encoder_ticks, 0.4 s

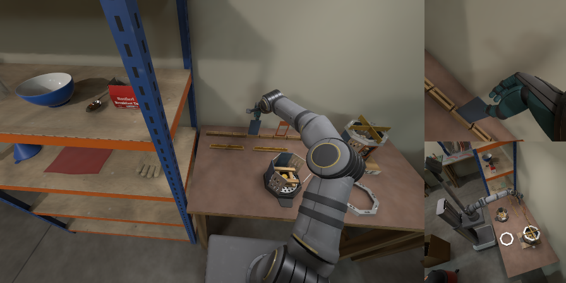R joints -151 -52 -129 68 -58 37 28, 686 7 137, 9 0 -100, 100 2 9, 17, tips 13 25 105, 17 54 106, 3 55 106. Torso joints 516. Base. Camera 19 165 668, 68 6 -73, 9 -100 0
333,1452,579,2818,1384,2474,2371,17,13,25,105,17,54,106,3,55,106,516,0,0,2048

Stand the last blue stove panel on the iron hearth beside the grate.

350,1421,600,2846,1304,2457,2429,0,13,33,105,17,42,106,3,44,106,516,0,0,2048
